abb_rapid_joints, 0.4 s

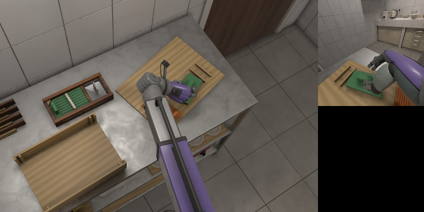R joints 37 78 155 -54 -86 160, 447 -536 89, 7 -68 -73, -99 -10 0, 38, tips 15 21 122, 24 74 123, 6 74 123, -9 31 78, -18 33 70. Torso joints 621. Base. Camera 217 179 1411, 18 -39 -90, -80 -60 9
MoveAbsJ [37.5,77.6,154.5,-54.4,-86.3,160.2], vmax, fine, tool0;
g_MoveTo 37.9;
Set_thumb [14.6,21.1,121.7];
Set_index [23.9,74.0,123.0];
Set_middle [6.3,74.1,122.7];
Set_ring [-8.7,31.2,78.1];
Set_little [-18.4,32.5,70.1];
Set_torso [620.9];
Set_base [0.0,0.0,0.0];

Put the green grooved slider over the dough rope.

MoveAbsJ [38.4,75.8,168.1,-54.6,-84.5,161.1], vmax, fine, tool0;
g_MoveTo 37.6;
Set_thumb [14.5,21.6,121.7];
Set_index [23.9,72.9,123.0];
Set_middle [6.2,74.2,122.6];
Set_ring [-8.0,31.3,77.9];
Set_little [-17.5,32.0,71.0];
Set_base [0.1,0.2,0.0];
